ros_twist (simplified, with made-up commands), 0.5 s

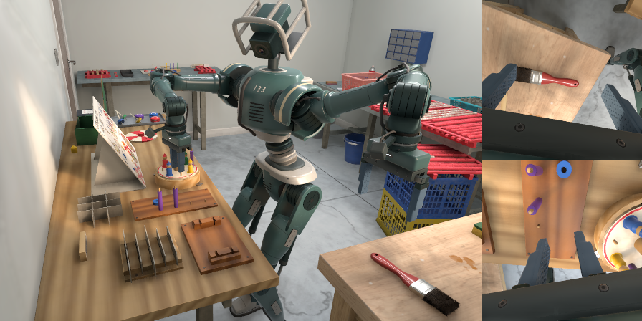R 411 23 138, -1 -1 -100, 19 -98 0, 33. L 197 670 285, 0 0 -100, 0 -100 0, 110. Base. Camera 776 1058 642, -47 -79 -40, -87 50 3

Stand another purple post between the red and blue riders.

right_twist: {linear: {x: 0.045, y: 0.072, z: -0.046}, angular: {x: 0.00, y: 0.00, z: 0.00}}
right_gripper: {position: 0.033}
left_twist: {linear: {x: 0.000, y: 0.000, z: 0.000}, angular: {x: 0.00, y: 0.00, z: 0.00}}
left_gripper: {position: 0.110}
cmd_vel: {linear: {x: 0.000, y: 0.000}, angular: {z: 0.000}}
